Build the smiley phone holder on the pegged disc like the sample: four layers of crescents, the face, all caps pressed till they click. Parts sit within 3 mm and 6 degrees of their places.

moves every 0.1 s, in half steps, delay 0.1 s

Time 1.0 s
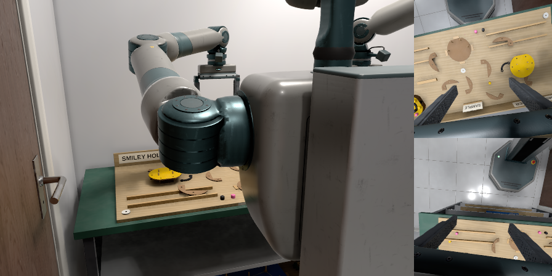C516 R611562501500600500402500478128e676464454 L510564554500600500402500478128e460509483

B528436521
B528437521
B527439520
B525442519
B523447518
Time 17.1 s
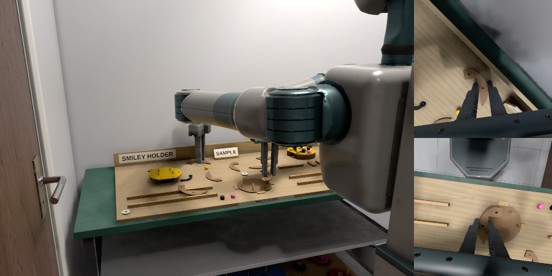C516 R553616530500600500403500475021e631535562 L491625593500600500536500593022e488548508

R500498500502500499500
R500500500503500498500
R500502500
R502508499
R502510499
R501512497
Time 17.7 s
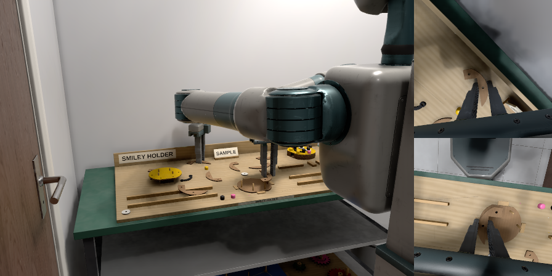C516 R553617530501600501403501475021e630535561 L491625592500600500536500593022e488548508

R501512497
R501512497
R502512499
R502512499e497506499
R502512499e497504499
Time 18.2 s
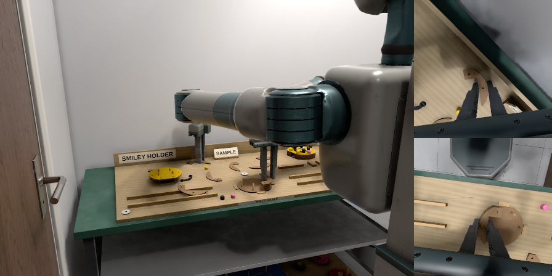C516 R553620530501600501403502475021e629537561 L491625593500600500536500593022e488548508

R502512499
R502512499
R503514498
R503514498
R501512497
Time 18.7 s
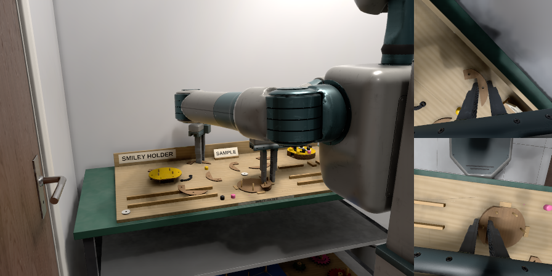C516 R553622530501600501403501475021e629538561 L491625593500600500536500593022e488548508

R501508497
hold
R502500499
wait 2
R502498499500500500510
R502498499500500500506
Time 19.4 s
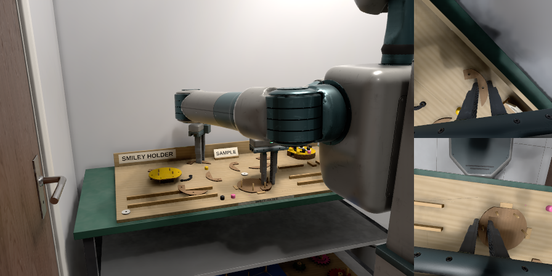C516 R553624530501600501403501475021e629539561 L491625592500600500536500593022e488548507

hold
hold
R502486499 L502484496
R502466499 L502462496e503478501
R503450501500502500500 L509440485500488500500e485464491
